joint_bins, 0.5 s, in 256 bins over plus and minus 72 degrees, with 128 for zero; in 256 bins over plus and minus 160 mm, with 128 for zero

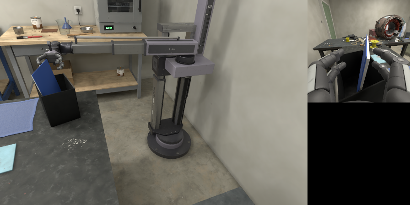R joints 97 200 233 86 -92 1, 181 -927 1053, 99 -8 -7, -9 -100 -1, 65, tips 18 -40 146, 18 41 146, -18 41 147, -18 -40 146. Torso joints 739. Camera 1253 -743 1489, -76 32 -56, 35 94 7

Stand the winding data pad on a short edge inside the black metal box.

136 125 125 128 120 127 132 128 128 128 128 128 128 128 128 128 128 128 128 128
